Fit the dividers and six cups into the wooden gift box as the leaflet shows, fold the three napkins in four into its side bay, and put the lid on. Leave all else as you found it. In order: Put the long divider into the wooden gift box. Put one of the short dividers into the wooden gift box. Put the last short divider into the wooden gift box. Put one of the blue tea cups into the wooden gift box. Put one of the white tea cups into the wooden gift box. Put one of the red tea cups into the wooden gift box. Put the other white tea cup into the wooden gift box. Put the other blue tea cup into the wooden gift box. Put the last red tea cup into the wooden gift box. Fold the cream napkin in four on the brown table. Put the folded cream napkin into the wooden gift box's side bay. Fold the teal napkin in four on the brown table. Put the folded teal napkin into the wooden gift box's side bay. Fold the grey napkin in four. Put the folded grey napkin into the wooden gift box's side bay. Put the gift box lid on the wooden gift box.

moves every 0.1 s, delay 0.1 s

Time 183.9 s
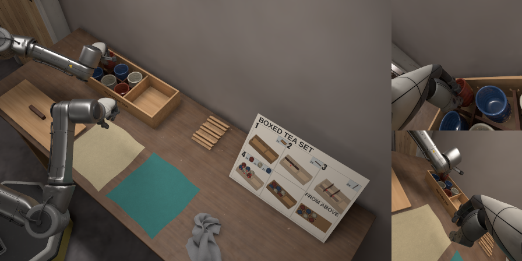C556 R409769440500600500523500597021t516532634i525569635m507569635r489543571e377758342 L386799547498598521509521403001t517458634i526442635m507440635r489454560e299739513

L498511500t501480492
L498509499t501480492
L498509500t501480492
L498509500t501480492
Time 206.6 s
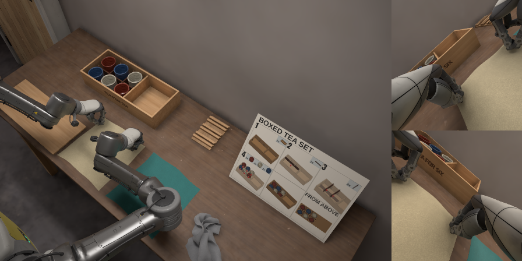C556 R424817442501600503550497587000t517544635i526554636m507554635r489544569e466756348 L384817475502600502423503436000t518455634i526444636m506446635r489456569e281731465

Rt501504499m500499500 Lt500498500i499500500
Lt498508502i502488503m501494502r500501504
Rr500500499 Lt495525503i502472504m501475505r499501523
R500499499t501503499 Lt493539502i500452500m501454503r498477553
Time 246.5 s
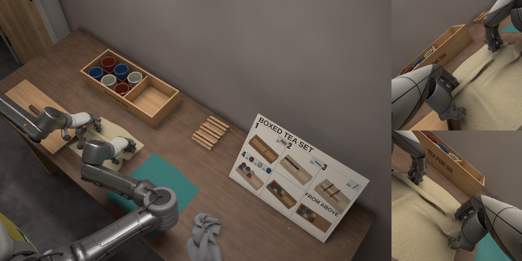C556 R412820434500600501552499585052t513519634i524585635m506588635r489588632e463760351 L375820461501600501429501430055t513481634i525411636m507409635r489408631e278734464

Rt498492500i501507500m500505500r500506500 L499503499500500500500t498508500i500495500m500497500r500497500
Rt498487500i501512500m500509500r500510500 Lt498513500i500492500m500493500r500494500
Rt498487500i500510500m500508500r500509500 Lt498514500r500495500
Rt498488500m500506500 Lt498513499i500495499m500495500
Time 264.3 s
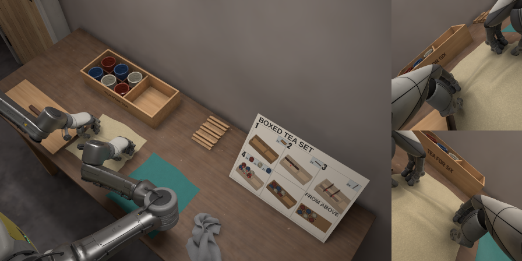C556 R412821434501600501553499585016t517541630i524569633m506576634r489575631e463760350 L376821461501600501429501430014t517459630i524430634m506426634r489426632e278734464

Rt497487504i501506502r500501500 Lt498504501i501500500m500501500
Ri501505502m500499502r500500501 L499501498t498510503i501497501m500499501r500499500
Rt499494502m500497501r500499500 L499501498500500500500t498513503i501495501m500498501r500498500
Lt498508502i500497501m500499501r500500499
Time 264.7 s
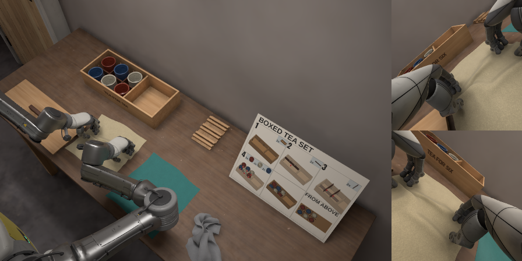C556 R412820434501600501553499585030t515529634i525575636m506576636r489575631e463760350 L375821461501600501429502430024t516467633i525428635m506426635r489426632e278735464

Rt499495501m500498500 L500501499500500500500t499502501r500503500
R501502498501500499500t499494501m500498500 Lt500495499i500503500m500501500r500505500
L499502499501500500500t501488497i499507499m500503499
Rt499494501 Lt501483495i499509498m500504499
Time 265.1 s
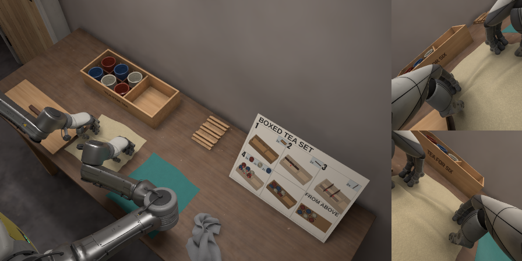C556 R412820434501600502552497585030t515528634i525575636m506574636r489575631e463760350 L376821461502600502429502430014t517460631i524432634m506428634r489431632e278735464

Rm500501500 Lt501487496i499507498m500504499r500501500
L499501498500500500500t500492498i500505499m500504500r500502500
Rt499494501 Lt499496499i500503499m500503500
Lt499497500i500503500m500502500r500503500
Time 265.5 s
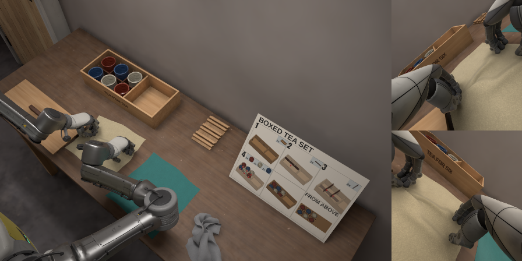C556 R412820434501600502553498585031t515528634i525575636m506575636r489575631e463760350 L375821461502600502429503430000t519450629i524437633m506433633r489432632e277735464

R500503498501500499500 L500500499501500500500t499497499i500504499m500502500r500503500
Rt499493500 L500500499501500499500t499497499m500502500
Lt499496499i500504499m500503500r500502500
R500503498501500500500 Lt499496499i499504499r500502500
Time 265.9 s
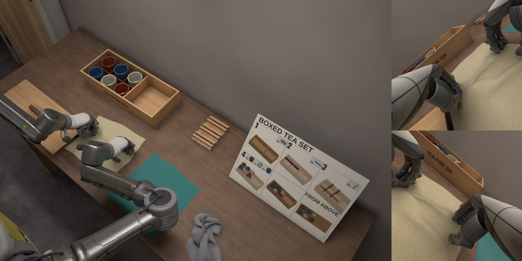C556 R412820434502600503553497585032t515526634i525575636m506575636r489575631e463761350 L375821461503600503429504430000t519450629i524438633m506436633r489436632e277736464

R500503497502500499500 L500500498501500500500t499496499i499505499m500502500r500502500
L500501498501500499500t499495499r500502500
R500503498501500499500t499495501 L500501499501500499500t499495499i500506499m500502500
R500503498501500499500 L499501499501500499500t499494498r500502500
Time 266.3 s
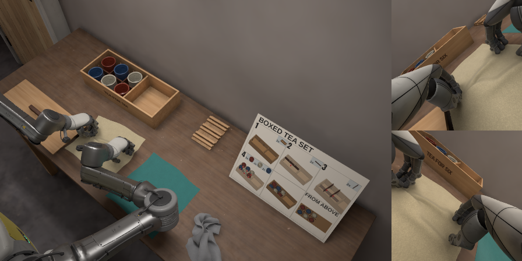C556 R412820434503600505552495585033t515526634i525575636m506575636r489575631e463761350 L375821461504600504429506430000t519449630i524439634m506438633r489438632e276737464

R500503498502500499500 L500501498501500499500t500493497i499507498m500502500
R500504498502500499500e500501500 L500501498501500499500t500493497m500502500r500502500
Lt500493497
Rt499496502 Lt500493498
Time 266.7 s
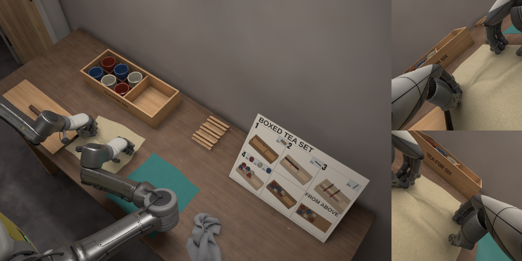C556 R412820434504600506552493585033t515526634i525575636m506575636r489575631e464761350 L375821461506600505429508430000t519449630i524439634m506440633r489440632e276737464

Lt500492497i499508497r500501500
Lt500492497m500501500
Lt500492497r500501500
Lt500492497r500501500
Lt500492496i499509497m500501499
Rt499496500 Lt500492496
Lt500492496
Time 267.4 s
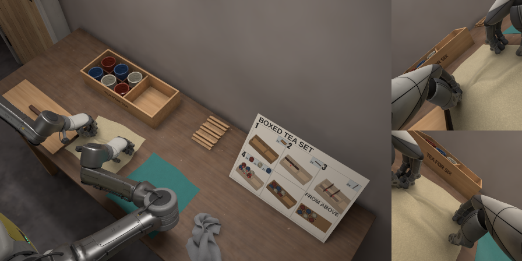C556 R412820434504600506552493585032t515526634i525575636m506575636r489575631e464760350 L375821461506600506429508430000t519449631i525439634m506441633r489442632e276737464

Lt500492497m500501500
Lt500492497
Lt500492497
Lt500491496r500501500
Lt500491496
R501502499499500500500t500499501i500499500m500499500r500499500 Lt500491496
R501498499496500502500 Lt500491496
R501494499496500503500t499495500i500503500m500504500r500503500 Lt500491496
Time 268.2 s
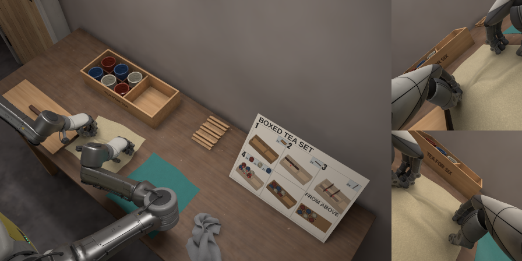C556 R412820434501600502552498585032t514526635i525574636m506574636r489575631e464759350 L375821461506600505429508430000t519449631i525439634m506441633r489442632e276737464

R500490499498500502500t499492500i500507500m500508500r500507500 Lt500491496
R500490499t499491499i500510500m500510500r500510500 Lt500491496
R500492499t499491500i500511500m500510500r500511500 Lt500491496
R500495499m500507500 Lt500491496
